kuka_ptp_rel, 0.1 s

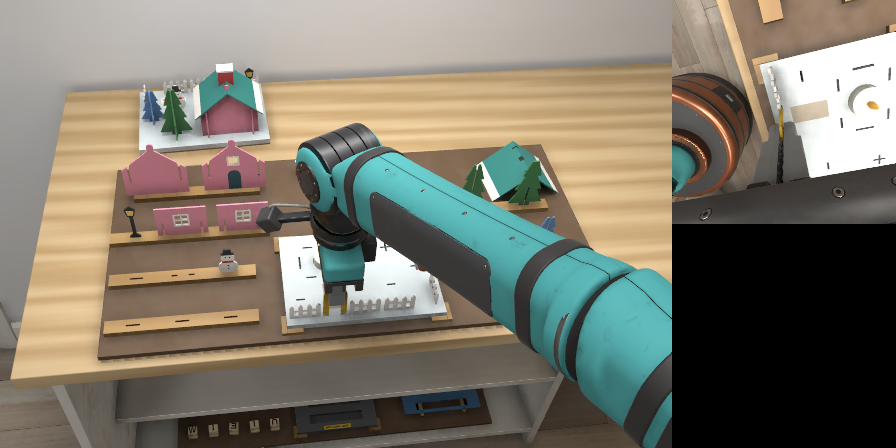R joints -42 -1 111 0 70 114, 482 382 69, 0 0 -100, 95 31 0, 2. Camera -108 299 841, 67 10 -73, 18 -98 3

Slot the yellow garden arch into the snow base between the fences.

PTP_REL {A1 0.00, A2 0.06, A3 0.16, A4 0.00, A5 -0.22, A6 0.00}
GRIP(0.1)
